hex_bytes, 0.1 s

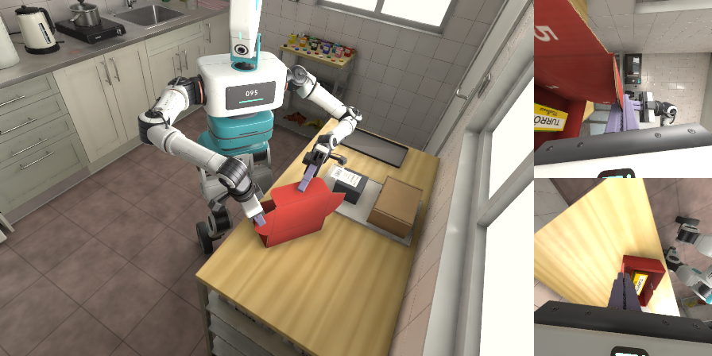R 43 754 597, 33 93 17, -41 -2 91, 2. L 172 704 697, -44 11 -89, 7 -99 -15, 3. Base. Camera 932, 6 69 72, 100 -8 0

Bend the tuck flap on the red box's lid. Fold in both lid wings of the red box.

800800800800800800F7F8067CE807737809905C31800800800
